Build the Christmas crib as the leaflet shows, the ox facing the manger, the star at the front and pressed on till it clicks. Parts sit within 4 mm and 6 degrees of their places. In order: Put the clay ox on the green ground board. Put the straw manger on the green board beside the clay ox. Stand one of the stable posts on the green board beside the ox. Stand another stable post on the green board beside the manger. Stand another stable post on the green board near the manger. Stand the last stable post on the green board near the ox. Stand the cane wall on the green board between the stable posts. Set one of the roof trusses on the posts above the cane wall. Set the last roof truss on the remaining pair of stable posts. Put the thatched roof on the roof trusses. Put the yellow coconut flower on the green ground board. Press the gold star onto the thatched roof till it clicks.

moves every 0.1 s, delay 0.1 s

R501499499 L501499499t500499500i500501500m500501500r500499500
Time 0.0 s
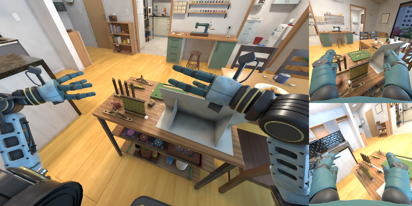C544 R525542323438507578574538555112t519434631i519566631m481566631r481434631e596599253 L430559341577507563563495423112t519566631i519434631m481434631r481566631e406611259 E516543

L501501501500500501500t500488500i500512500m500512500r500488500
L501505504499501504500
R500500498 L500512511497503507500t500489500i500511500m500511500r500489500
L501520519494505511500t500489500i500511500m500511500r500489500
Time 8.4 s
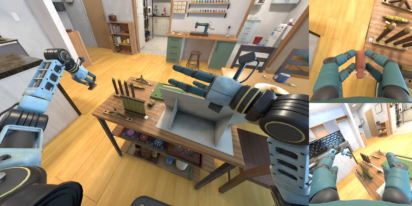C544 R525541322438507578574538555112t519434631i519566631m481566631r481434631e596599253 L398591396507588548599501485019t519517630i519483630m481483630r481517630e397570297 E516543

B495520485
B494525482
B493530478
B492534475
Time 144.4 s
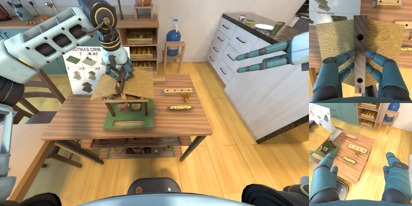C551 R579543331466564568589500545112t519434631i519566631m481566631r481434631e619573260 L464570348499598521600500504020t519517631i519481631m481481631r481517630e407539291 E498550

hold
L499499499500501500500
Li500529485m500528486
L498501499
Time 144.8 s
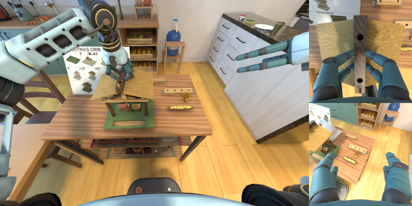C551 R579543331465564568589500545112t519434631i519566631m481566631r481434631e619573260 L464570348499598521600500503020t519517631i519481631m481481631r481517630e407539291 E498550

L498503499499500500500
L498504499
L498505499
L499506499
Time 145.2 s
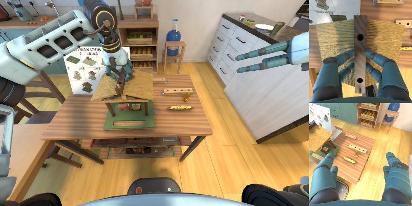C551 R579543331466564568589500545112t519434631i519566631m481566631r481434631e619573260 L464572348499598520600500503020t519517631i519481631m481481631r481517630e407539291 E498550

L499506499
L499506499
L499505499
L499505499
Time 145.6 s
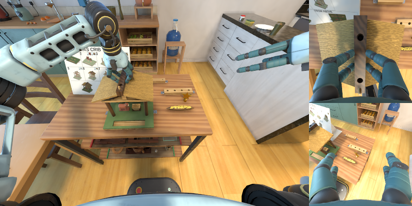C551 R579543331466564568589500545112t519434631i519566631m481566631r481434631e619573260 L464574348499598520600500503020t519517631i519481631m481481631r481517630e406541291 E498550

L499506498
L499506498
L499506498
L499504499
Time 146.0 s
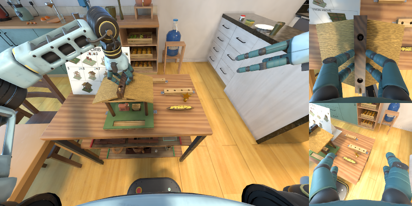C551 R579543331465564568589500545112t519434631i519566631m481566631r481434631e619573260 L464576348499598520600500503020t519517631i519481631m481481631r481517630e406541291 E498550

hold
L499499499
hold
Lr500475489
hold
